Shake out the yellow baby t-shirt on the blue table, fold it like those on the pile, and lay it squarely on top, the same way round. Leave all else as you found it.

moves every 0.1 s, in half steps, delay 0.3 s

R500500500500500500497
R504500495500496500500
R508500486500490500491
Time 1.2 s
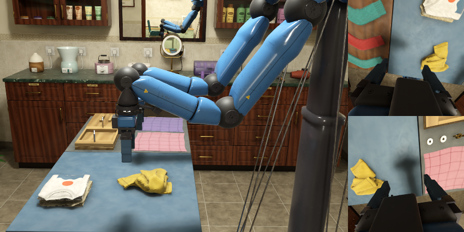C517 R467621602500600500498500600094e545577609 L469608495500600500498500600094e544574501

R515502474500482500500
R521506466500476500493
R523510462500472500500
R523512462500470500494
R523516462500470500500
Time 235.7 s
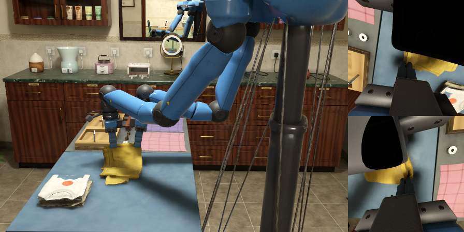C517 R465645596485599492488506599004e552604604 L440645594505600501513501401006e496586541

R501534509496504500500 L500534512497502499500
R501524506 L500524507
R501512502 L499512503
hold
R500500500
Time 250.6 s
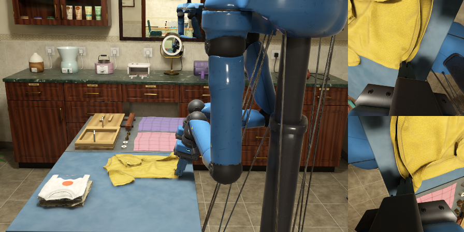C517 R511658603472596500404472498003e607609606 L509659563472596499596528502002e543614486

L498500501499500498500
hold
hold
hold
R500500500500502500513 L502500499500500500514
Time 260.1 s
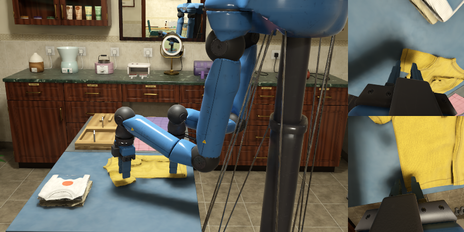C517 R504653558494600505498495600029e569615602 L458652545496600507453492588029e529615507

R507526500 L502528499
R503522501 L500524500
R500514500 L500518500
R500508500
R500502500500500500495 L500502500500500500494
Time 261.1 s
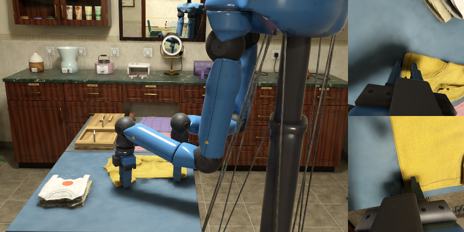C517 R507660558496600506498494600022e571615603 L458660544497600506453493588018e531615507

R500500504500500500495 L498500504500500500497
R500502504 L498500504
R500502504500500500495 L498500504
R500500507 L498500504
L496500505
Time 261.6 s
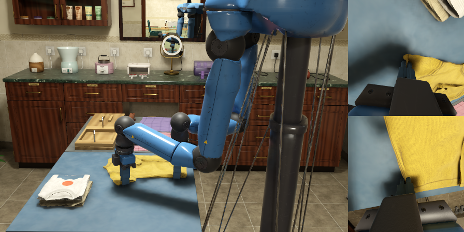C517 R507660560496600506498494600004e572615604 L458660545497600506453493588003e530615507

R499502503 L498500504
hold
hold
hold
hold
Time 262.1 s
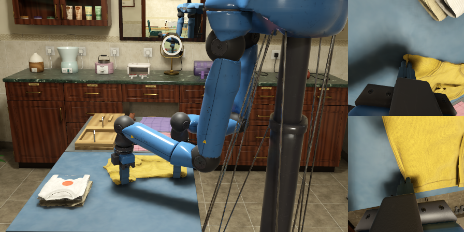C517 R507660561496600506498494600002e572615604 L457660546497600506453493588003e529615508

R501496502 L501488502501504502500
R501490502498498501500 L499476503500508504500
R499484503498498504500 L500464507503514508500
R501480506498500504500 L500456512504518510500
R501478509496500505500 L502452518502520511500
R499480510497500507500 L502454522499520510500
R499482513496500505500 L500458531499520510500
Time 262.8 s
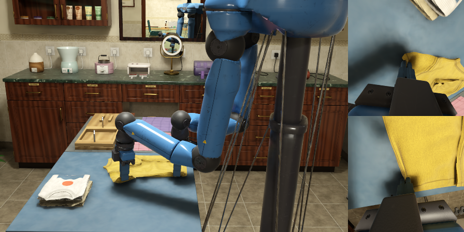C517 R507657561494600505498495600002e574616605 L457654547493599508461490591003e530615507

R500482514496500505500 L501462535501518509500
R501484516495500503500 L500466538499518506500
R500486519494500501500 L500470542496520505500
R499490522494498501500 L500476545496520505500
R499492522494500501500 L501482547496518505500
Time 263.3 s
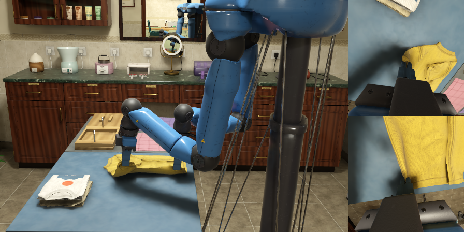C517 R507652565490599501498499600002e577615607 L457642555486598510479487597003e528614510

R499494522492500503500 L502486548495518503500
R501496521494500501500 L502490548495518503500
R499498522493500500500 L500494549494518501500
R499500522493500497500 L500500549492518498500
R499502522493500497500 L502506548489518497500
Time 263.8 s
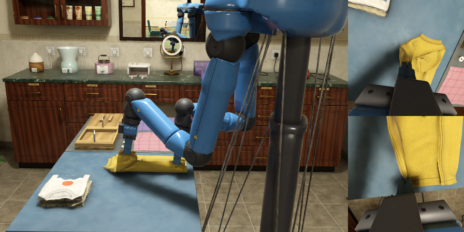C517 R507650571488599494497505600002e582615609 L457637568483598508497491600003e522613517

R499504522493498497500 L501508547489518497500
R501506521493498497500 L501514547488518496500
R501508521493500497500 L501520544488518496500
R500510519493500497500 L502524541488520496500
R499512517493500497500 L500528538490520495500
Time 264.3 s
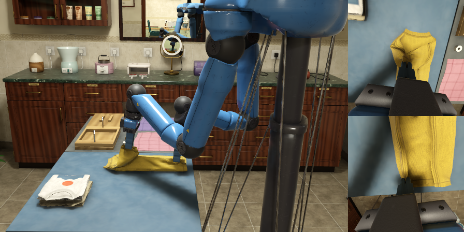C517 R507650576491599488497512599002e585615609 L458638581486599501514501599003e516609527

R500516514495500496500 L500534533490520495500
R500518512495500496500 L501540528489520493500
R501518509493500497500 L502542522489520493500
R500518507495498496500 L501542516489520493500
R500516504495498496500 L499536510491516496500
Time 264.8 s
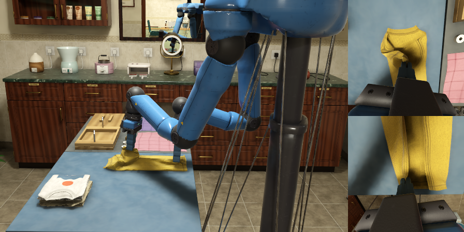C517 R507654581494598482497518598002e586615607 L458646592490599492533511594003e512605536

R499512503496500498500 L500526504493512497500
R500506500 L502514499
L500504500
hold
hold
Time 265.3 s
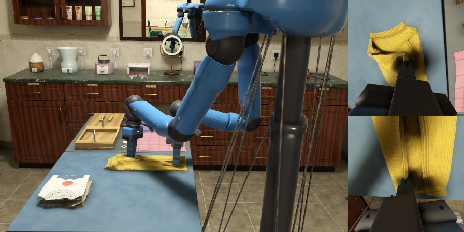C517 R507658583497597478497522597002e586615607 L458656595494598484547517587003e510602541

hold
R500502500499500498514 L500500500500500500513
hold
R500500500
hold
hold
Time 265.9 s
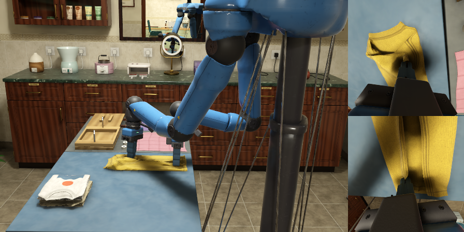C517 R507658583498597477497522597003e586615607 L458656595494599484547517587003e510602541

hold
R500498500 L500498500
R500492504 L503492505
R500488512 L506488510
R499492517 L507492515
R500500519 L508498516
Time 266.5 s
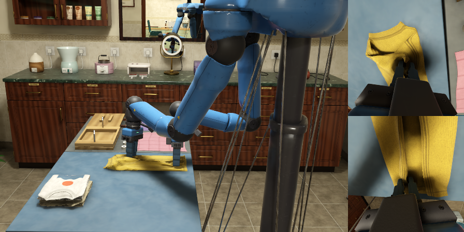C517 R507658583498597477497522597016e586615607 L458656595494599484547517587016e510602541

R500510514 L507510515
R501516509 L505520508
R500510504 L502516503
R501500502501500502500 L500502500
R500484500500500504500 L500480500
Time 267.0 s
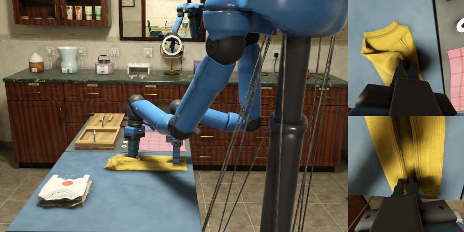C517 R507659587498597477497523597016e587615606 L460657599494599484547517587016e510601543

R499468498500500507500 L500464500
R497456499500500512500 L502456499
R497456499500500512500 L502456499
R497472499500500507500 L500472500
hold
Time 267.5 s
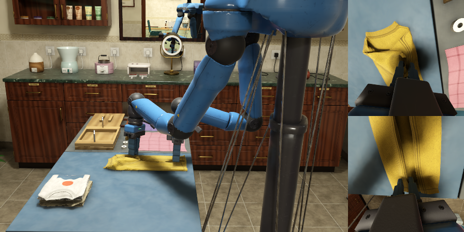C517 R506653587492597478496522597016e588614606 L460651599493599484547517587016e510601543

R500498500
hold
R500500500 L499500498500502500500
L495498492502508499500
L488494481504516500500
